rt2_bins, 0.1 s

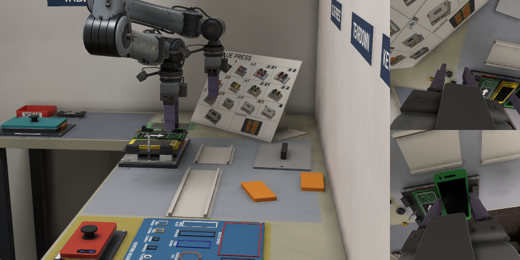R 97 10 110, 0 -1 -100, 0 -100 1, 66. L 193 283 143, 0 0 -100, -1 -100 0, 42. Base. Camera 380 -1779 556, -12 96 -25, 99 12 -1

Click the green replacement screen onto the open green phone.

0 119 144 126 128 128 128 103 128 128 128 128 128 128 142 128 128 128
